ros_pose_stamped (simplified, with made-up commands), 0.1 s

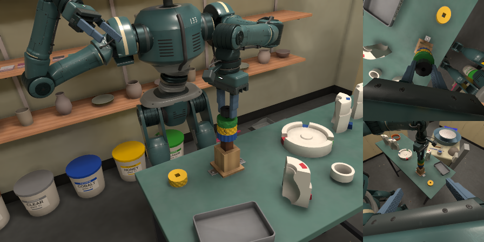R 284 -288 417, 56 54 -63, 80 -55 24, 110. L 512 -34 207, 0 -1 -100, -98 -20 0, 37. Base. Camera 1102 -405 580, -81 31 -50, 40 91 -8
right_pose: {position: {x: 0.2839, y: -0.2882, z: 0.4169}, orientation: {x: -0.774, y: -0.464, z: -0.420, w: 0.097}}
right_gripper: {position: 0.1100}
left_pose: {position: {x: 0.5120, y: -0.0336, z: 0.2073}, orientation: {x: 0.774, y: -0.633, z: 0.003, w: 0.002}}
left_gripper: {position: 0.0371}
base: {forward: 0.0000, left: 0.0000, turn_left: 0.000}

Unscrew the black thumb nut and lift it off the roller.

right_pose: {position: {x: 0.2840, y: -0.2882, z: 0.4169}, orientation: {x: -0.774, y: -0.464, z: -0.420, w: 0.097}}
left_pose: {position: {x: 0.5133, y: -0.0330, z: 0.2073}, orientation: {x: 0.774, y: -0.633, z: 0.003, w: 0.002}}
left_gripper: {position: 0.0471}
base: {forward: -0.0002, left: -0.0002, turn_left: 0.000}
